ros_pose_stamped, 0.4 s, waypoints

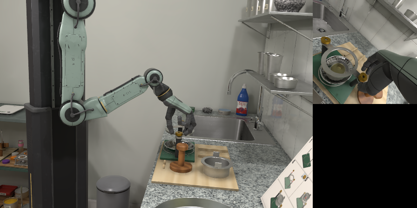R 267 367 1053, -2 1 -100, 56 83 0, 38, tips 20 28 149, 31 85 150, 8 85 150, -13 50 75. Base. Camera 1224 -585 1466, -74 63 -22, 64 77 5
pose: {position: {x: 0.2667, y: 0.3669, z: 1.0530}, orientation: {x: -0.292, y: -0.957, z: -0.002, w: 0.009}}
gripper: {position: 0.0382}
thumb: {thumb_x: 0.0197, thumb_y: 0.0278, thumb_z: 0.1485}
index: {index_x: 0.0311, index_y: 0.0853, index_z: 0.1498}
middle: {middle_x: 0.0077, middle_y: 0.0850, middle_z: 0.1496}
ring: {ring_x: -0.0133, ring_y: 0.0502, ring_z: 0.0747}
base: {forward: 0.0000, left: 0.0000, turn_left: 0.000}

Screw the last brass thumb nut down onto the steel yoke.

pose: {position: {x: 0.2674, y: 0.3675, z: 1.0538}, orientation: {x: -0.032, y: -0.999, z: -0.006, w: 0.008}}
gripper: {position: 0.0385}
thumb: {thumb_x: 0.0199, thumb_y: 0.0276, thumb_z: 0.1485}
index: {index_x: 0.0311, index_y: 0.0843, index_z: 0.1498}
middle: {middle_x: 0.0076, middle_y: 0.0851, middle_z: 0.1496}
ring: {ring_x: -0.0133, ring_y: 0.0482, ring_z: 0.0797}
